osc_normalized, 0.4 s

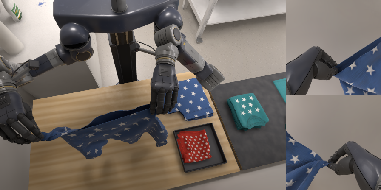R 497 -314 1367, 66 25 -71, 66 24 71, 0, tips 15 41 125, 22 52 126, 9 53 127, -13 47 122, -28 49 109. L 496 31 1367, 66 -24 -71, -66 25 -71, 0, tips 15 -42 124, 22 -51 126, 4 -47 125, -13 -47 122, -28 -49 110. Base. Camera 645 -47 1852, -39 10 -92, 22 97 1

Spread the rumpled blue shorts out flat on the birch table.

[0.000, 0.000, 0.000, 0.000, 0.000, 0.000, 1.00, 0.000, 0.000, 0.000, 0.000, 0.000, 0.000, 0.000, 0.000, 0.000, 0.000, 0.000, 0.000, 0.000, 0.000, 0.000, 0.000, 0.000, 0.000, 0.000, 0.000, 0.000, 0.99, 0.000, 0.000, 0.000, 0.000, 0.000, 0.000, 0.000, 0.000, 0.000, 0.000, 0.000, 0.000, 0.000, 0.000, 0.000, 0.000, 0.000, 0.000]
